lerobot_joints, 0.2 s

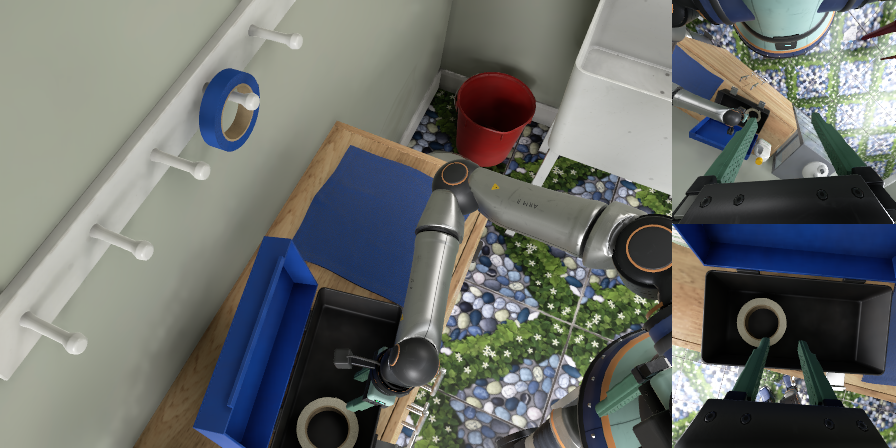R joints 60 56 -78 115 50 -86 -86, 441 -280 129, 28 -19 -94, -57 -82 -1, 42. L joints 160 0 -110 64 -20 108 -117, 284 -20 615, 0 0 -100, 0 100 0, 80. Torso joints 435. Camera 568 -1 1208, -16 -48 -86, -95 33 -1
{"right_j1.pos": 59.9, "right_j2.pos": 56.3, "right_j3.pos": -77.6, "right_j4.pos": 114.5, "right_j5.pos": 49.9, "right_j6.pos": -85.7, "right_j7.pos": -86.4, "right_grip.pos": 52, "left_j1.pos": 160.1, "left_j2.pos": -0.1, "left_j3.pos": -109.7, "left_j4.pos": 63.8, "left_j5.pos": -19.7, "left_j6.pos": 108.1, "left_j7.pos": -117.2, "left_grip.pos": 100, "t1.pos": 435.1}

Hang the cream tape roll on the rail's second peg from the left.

{"right_j1.pos": 58.4, "right_j2.pos": 55.2, "right_j3.pos": -78.3, "right_j4.pos": 110.5, "right_j5.pos": 48.3, "right_j6.pos": -82.6, "right_j7.pos": -87.8, "right_grip.pos": 52, "left_j1.pos": 160.1, "left_j2.pos": -0.1, "left_j3.pos": -109.7, "left_j4.pos": 63.7, "left_j5.pos": -19.7, "left_j6.pos": 108.2, "left_j7.pos": -117.2, "left_grip.pos": 100, "t1.pos": 435.1}
